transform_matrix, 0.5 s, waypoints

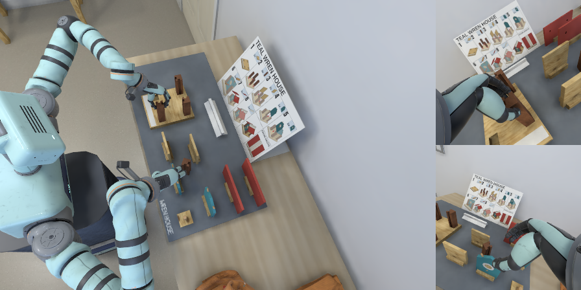R 458 -142 277, 4 45 -89, 100 -8 0, 48, tips 13 9 104, 18 70 105, 4 70 105. L 504 168 136, -4 -29 -96, -100 -1 4, 24, tips 12 -20 104, 18 -57 105, 3 -57 105. Base. Camera 463 -379 1044, 20 33 -92, 94 -34 9
right matrix: 0.075 0.996 0.039 0.458 0.890 -0.084 0.448 -0.142 0.449 0.001 -0.893 0.277; gripper: 0.048; thumb: 0.013 0.009 0.104; index: 0.018 0.070 0.105; middle: 0.004 0.070 0.105
left matrix: 0.017 -0.999 -0.037 0.504 -0.956 -0.005 -0.292 0.168 0.292 0.041 -0.956 0.136; gripper: 0.024; thumb: 0.012 -0.020 0.104; index: 0.018 -0.057 0.105; middle: 0.003 -0.057 0.105
base: 0.000 0.000 0.000

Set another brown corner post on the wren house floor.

right matrix: 0.075 0.996 0.038 0.458 0.890 -0.084 0.448 -0.142 0.449 0.001 -0.893 0.277; thumb: 0.013 0.008 0.104; middle: 0.004 0.070 0.106
left matrix: 0.014 -1.000 0.003 0.499 -0.966 -0.015 -0.259 0.163 0.259 0.001 -0.966 0.134; gripper: 0.010; thumb: 0.012 -0.027 0.103; index: 0.018 -0.054 0.104; middle: 0.003 -0.055 0.105
